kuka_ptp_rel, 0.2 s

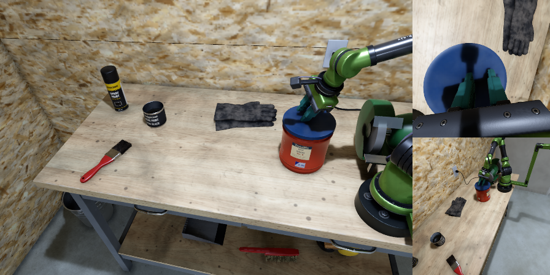R joints -39 -34 -52 137 148 -62 5, 253 -171 191, 30 -26 -92, 36 -86 36, 26. Camera 336 543 737, 23 -70 -68, -97 -24 -8

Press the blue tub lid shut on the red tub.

PTP_REL {A1 -0.35, A2 0.52, A3 -0.90, A4 0.59, A5 -0.98, A6 1.41, A7 0.05}
GRIP(26.3)
